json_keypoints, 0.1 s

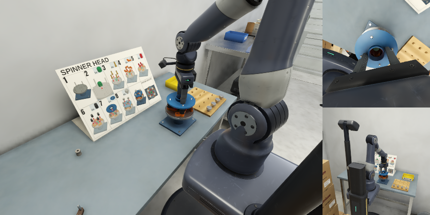R 343 -76 946, 0 0 -100, 74 -67 0, 54. Base. Camera 43 424 1314, 51 -62 -60, -76 -65 3
{"arm": {"points": [342.9, -76.0, 1065.5, 315.4, -51.6, 945.4, 370.6, -101.3, 945.6]}, "base": [0.0, 0.0, 0.000]}

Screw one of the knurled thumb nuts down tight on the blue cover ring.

{"arm": {"points": [342.5, -79.0, 1076.2, 314.5, -53.9, 956.4, 370.5, -102.7, 956.1]}, "base": [-0.1, -0.1, 0.000]}
